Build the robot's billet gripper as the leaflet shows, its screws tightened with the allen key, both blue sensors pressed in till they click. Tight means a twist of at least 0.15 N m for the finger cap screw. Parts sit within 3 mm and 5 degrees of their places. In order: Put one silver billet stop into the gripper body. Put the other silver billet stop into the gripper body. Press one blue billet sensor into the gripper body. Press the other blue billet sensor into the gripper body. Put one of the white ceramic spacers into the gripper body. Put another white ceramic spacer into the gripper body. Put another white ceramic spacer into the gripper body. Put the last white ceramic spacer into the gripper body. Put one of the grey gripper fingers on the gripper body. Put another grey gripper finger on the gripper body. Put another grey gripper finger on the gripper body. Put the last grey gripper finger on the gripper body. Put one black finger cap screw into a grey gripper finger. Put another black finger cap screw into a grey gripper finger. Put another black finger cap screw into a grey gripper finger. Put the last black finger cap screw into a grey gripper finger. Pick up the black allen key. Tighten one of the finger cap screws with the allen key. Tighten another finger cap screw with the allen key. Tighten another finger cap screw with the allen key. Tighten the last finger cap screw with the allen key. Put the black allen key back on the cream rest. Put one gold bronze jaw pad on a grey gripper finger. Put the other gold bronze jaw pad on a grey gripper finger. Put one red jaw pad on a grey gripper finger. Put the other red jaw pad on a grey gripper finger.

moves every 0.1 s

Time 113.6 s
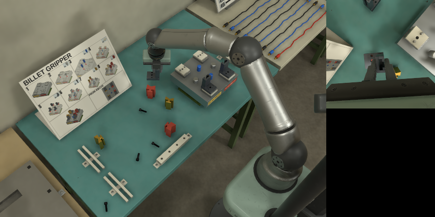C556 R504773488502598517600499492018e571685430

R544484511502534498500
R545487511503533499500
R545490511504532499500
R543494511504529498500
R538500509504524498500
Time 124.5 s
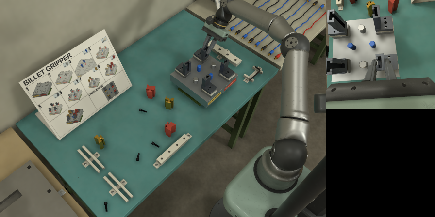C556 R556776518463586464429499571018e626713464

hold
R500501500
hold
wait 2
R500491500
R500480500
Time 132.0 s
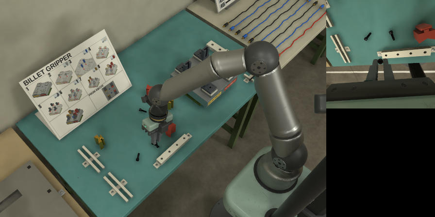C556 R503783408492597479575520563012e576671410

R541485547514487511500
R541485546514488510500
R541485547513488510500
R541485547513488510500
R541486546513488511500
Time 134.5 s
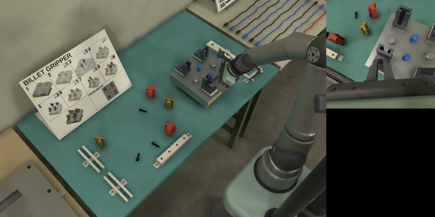C556 R559776472447584514525500597012e618662407

hold
hold
hold
R500504500
R500508500
R500510500
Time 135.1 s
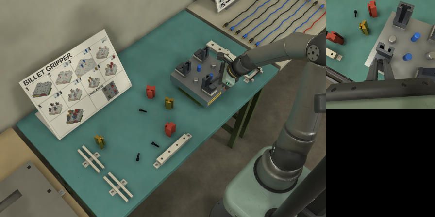C556 R559779471447584514525500597012e618662409

R500508500
R500505500
hold
hold
hold
R500500499500500500510
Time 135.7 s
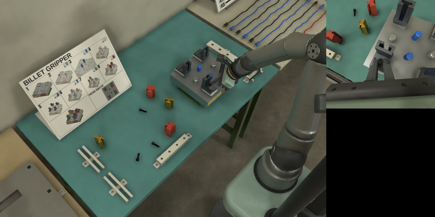C556 R559781471447584514525500597012e619663412

R500500499500500500507
R500500500
hold
hold
hold
R500491500
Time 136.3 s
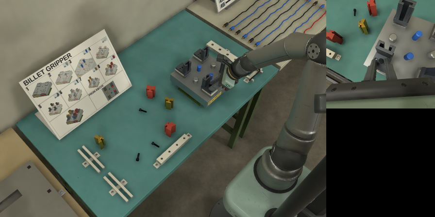C556 R559781471447584514525500597019e619663411

R500481500
R499472499
R496468496500499499500
R482475483502495496500
R468487470504491491500
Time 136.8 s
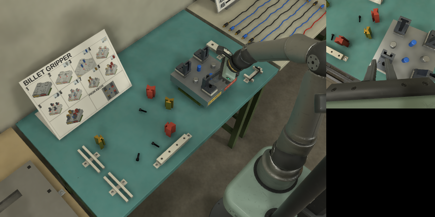C556 R556767468449585513522498597019e614659397

R460498461506485486500
R459505458509479482500
R459508459511477481500
R458510460512477482500
R458512460512477483500
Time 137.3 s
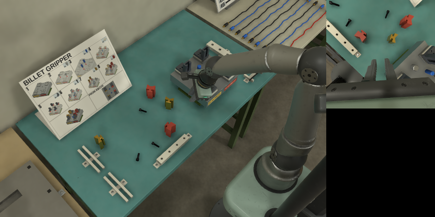C556 R533769445473595515481480596019e605658393

R458513461513477483500
R458514462514477484500
R458515463515477484500
R458516464517477484500
R458517464518477483500
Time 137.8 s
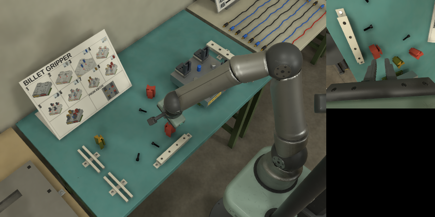C556 R510778424493594534435470570019e584665402

R459518465519478483500
R460519467520479483500
R463521468521481483500
R465523470522482484500
R469527475519486486500e447545476
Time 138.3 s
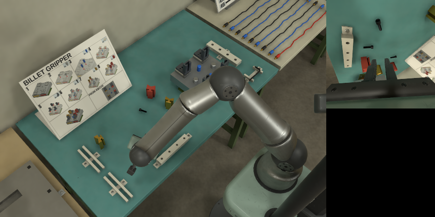C556 R489789406502574567407478528019e549685395

R476528480514490490500e458542479
R486524488508494494500e474530486
R494517494503498498500
R498510499
R499504500500500500500
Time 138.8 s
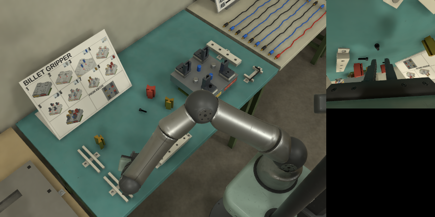C556 R481799400503564577403484516019e535699388

hold
hold
hold
R500500500500500500508
hold
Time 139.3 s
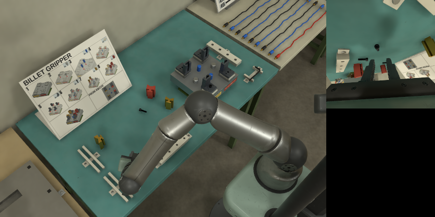C556 R481800400503564577402485516027e535699388

hold
hold
R501503500
R501508501
R501513501
R500517500
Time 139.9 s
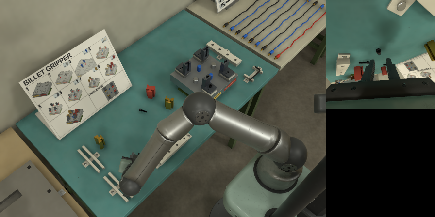C556 R482804400503564577402485516027e534701388

R500516500
R500513500
R500508500
hold
R500501500
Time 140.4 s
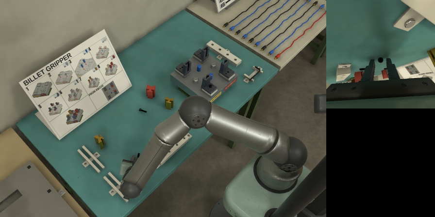C556 R482809400503564577402485516027e532705388

hold
hold
R500500500500500500473
hold
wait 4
R501492503
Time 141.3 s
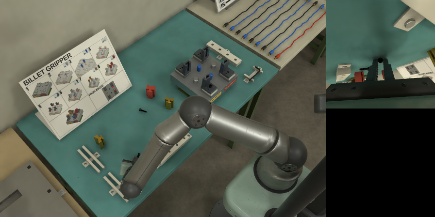C556 R482809400503564577402485516012e532705388

R503483508500501502500
R508476517498507507500
R511473526496514513500
R513475529495520518500
R512479526495524520500e521478518
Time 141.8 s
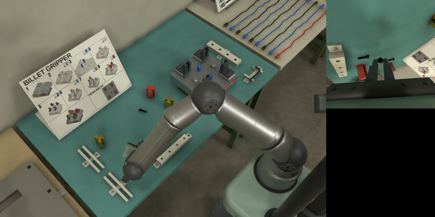C556 R486797411505568573412468535012e541693394

R511481523496526520500e520482516
R511482523496527520500
R511483523496528520500
R511483524497528519500
R511483524497529518500
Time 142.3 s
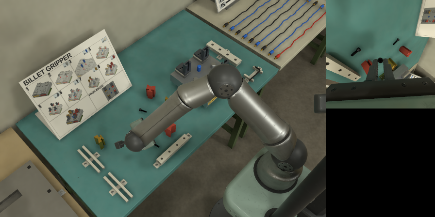C556 R492787424512577563459446573012e552683401

R511483523498529517500
R511483524499529516500
R511483523499530515500
R511483524499530515500
R511484524500531514500
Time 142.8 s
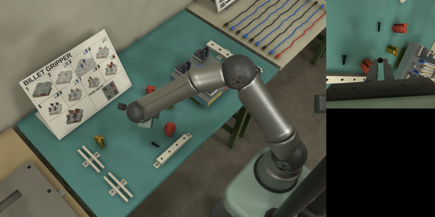C556 R498778437520584551522445581012e561678404

R512484524501531513500
R512485524501531512500e510496509
R512484525502532511500
R511485525503532510500
R511486524503532509500
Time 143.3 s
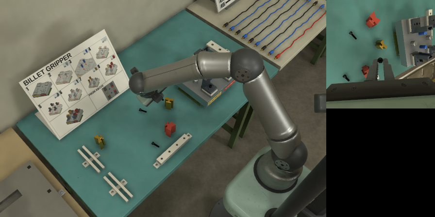C556 R505769450528588539575455548012e566676408

R512486525503532508500
R512486526504532507500
R512486525505533507500
R512487525506533506500
R512488526506533504500
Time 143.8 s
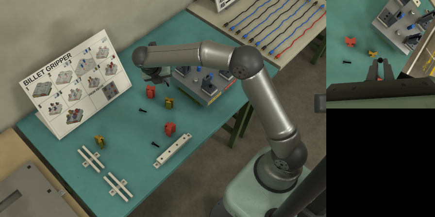C556 R511761464536590525593466489012e566677412

R512488526506533503500
R513489527507532503500
R513490527508532502500e496512516
R513492527508533501500
R513494528508533500500
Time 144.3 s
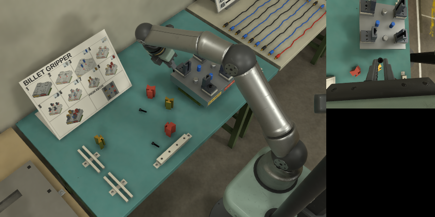C556 R518756479544589511568475431012e563683420

R513495528509532499500
R513499528510532497500
R513503527510532497500
R512511527510532496500
R512519525510530495500
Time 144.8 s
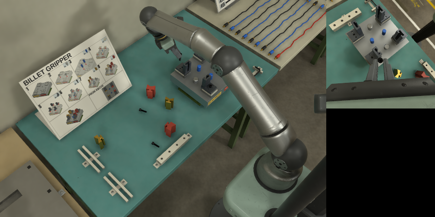C556 R525756495551586497512490401012e557697431

R509531519509524495500
R506538512507517497500
R503533506504508498500
R501522502
R499511500500500500500
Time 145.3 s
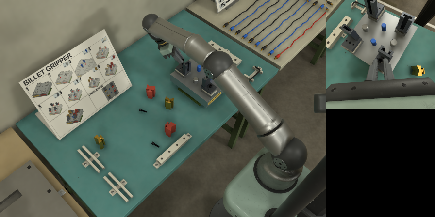C556 R528773501554583492485500401012e554709437

R499504500
R500501500
hold
hold
R500502500500500501500
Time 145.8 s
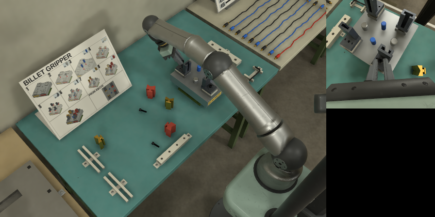C556 R528774501554584492485500401012e553709437

R501505500
R501506500
R500506500
hold
hold
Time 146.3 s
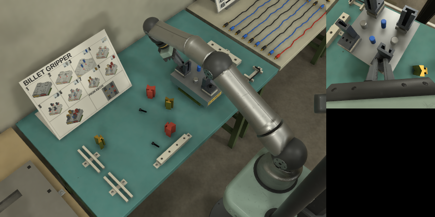C556 R528776501554584492485500401012e553709437

hold
R500504500
R500509500
R500510500
R500508500
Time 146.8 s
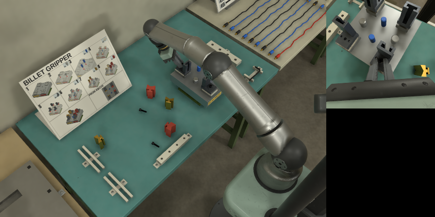C556 R528779501554584492485500401012e553710438

R500505500
hold
hold
hold
R500500500500500500510
R500500500500500500507
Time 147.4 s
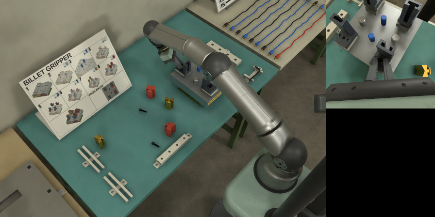C556 R528781501554584492485500401014e553711438

hold
hold
hold
hold
R500491500
R500482500
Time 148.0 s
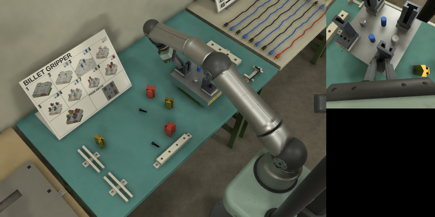C556 R528778501553584492485500401019e553710438

R499474499
R495472496501500501500
R480489485502501508500e505482491
R464511472503502516500
R456523466502504520500
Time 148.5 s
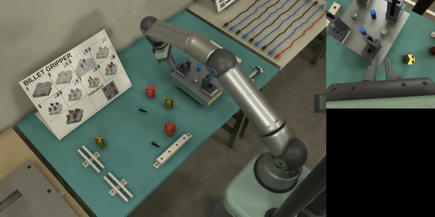C556 R517774492539592494483500401019e555702433

R454527464501505520500
R455529465499505516500
R455529464497505511500
R457531463495505505500
R461530464493504500500
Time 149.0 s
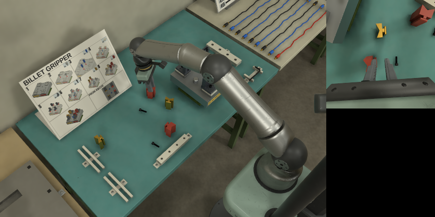C556 R493790472519597486474491404019e550702427

R466528468492504496500
R472526474493503494500
R481520482495502496500
R490514490
R496507496499500500500
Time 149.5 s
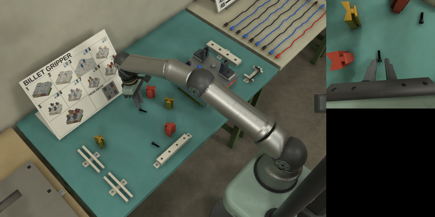C556 R482801461525594476469484406019e539719427

R498504498
hold
hold
R500499500500500500508
hold
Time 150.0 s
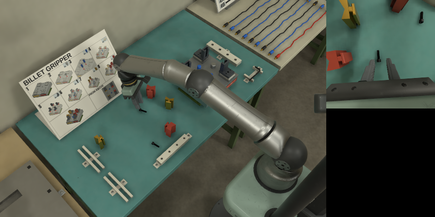C556 R481801461525594476469484406027e539720427

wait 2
R500501500
R500505501501499500500
R500510501
R500515500
R501517500
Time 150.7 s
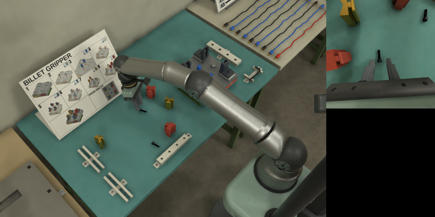C556 R481805461525594477470485406027e538722427

R500515500
R500510500
R500505500
R500502500
hold
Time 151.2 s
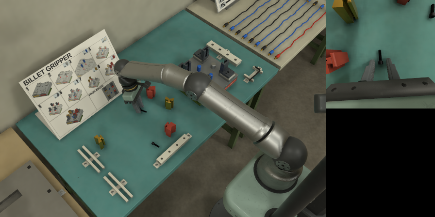C556 R482810461525594477470485406027e538724427

hold
R500500500500500500473
hold
hold
hold
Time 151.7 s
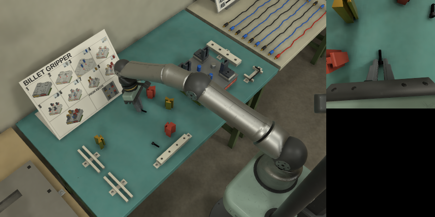C556 R481810461525594477470485406011e538724427

hold
hold
R503492500e505492503
R507483502
R517474505501499501500
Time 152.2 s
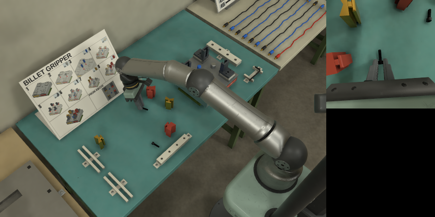C556 R484805462525594477470485406011e540721428

R527469507502500502500
R536463511504501505500
R541461513506501507500
R543461513507501509500
R543461514507501510500
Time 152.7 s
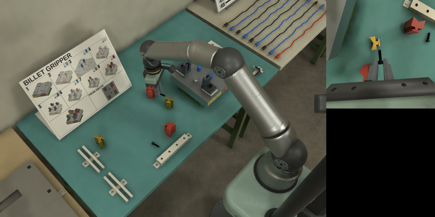C556 R505785468512598487471491405011e557691424

R544462515507502511500
R544464514507502513500
R544465514507501514500
R545466515508501515500
R546467515508502516500
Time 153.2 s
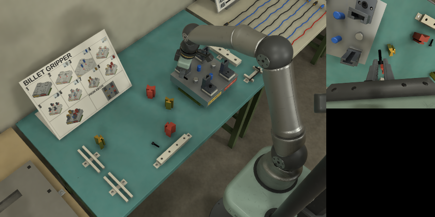C556 R529765477484599502469497405011e585668413

R546468515508502517500
R547470516508502519500
R548472516508502520500
R550476516509501521500
R551482517509501522500
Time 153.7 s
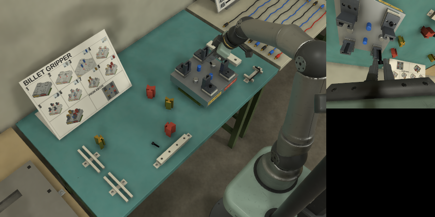C556 R556750485449584518467500406011e607659398

R552492517509501523500
R550503517509501525500
R541521514509500526500
R532536512510500524500
R519542508508501518500
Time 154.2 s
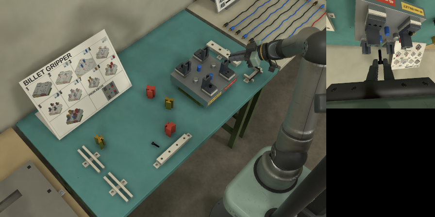C556 R578758493420553529465500406011e616663411

R509540504504501511500
R502531501502500505500e511517531
R501521500
R501511499500500500500
R499504500
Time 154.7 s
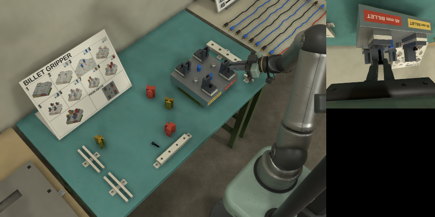C556 R581772494415543532464500407011e621671427

hold
hold
R499503500500500501500
R498506500501500501500
R499507501
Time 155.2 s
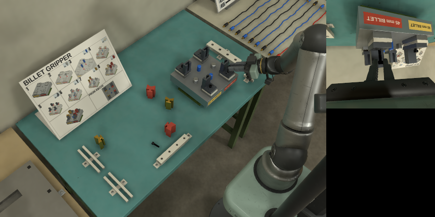C556 R580774494415542532464500407011e621672428

R500505500
R500503500
hold
hold
hold
R500505500
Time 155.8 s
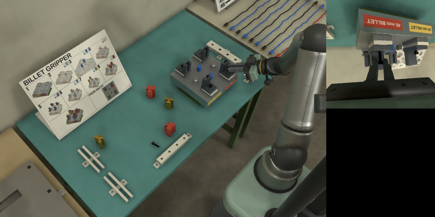C556 R580775494415542532464500407011e621673430

R500509500
R500510500
R500508500
R500505500
hold
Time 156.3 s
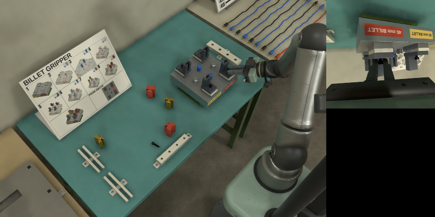C556 R580780494415542532464500407012e622675433

hold
hold
R500500500500500500511
hold
R500500500
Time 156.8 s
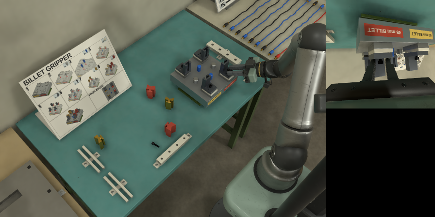C556 R580780494415542532464500407023e622675433

hold
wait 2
R500491500
R500480500
R500471499
R497466497501499499500
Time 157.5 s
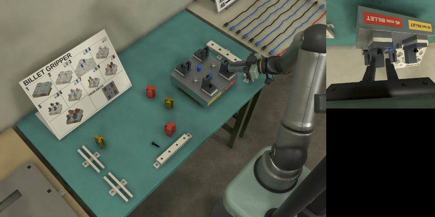C556 R580772494415542533464500407023e621671427

R484469488505496492500
R471476478509492485500
R467488473512488479500
R470498474513485475500
R471503475513482474500
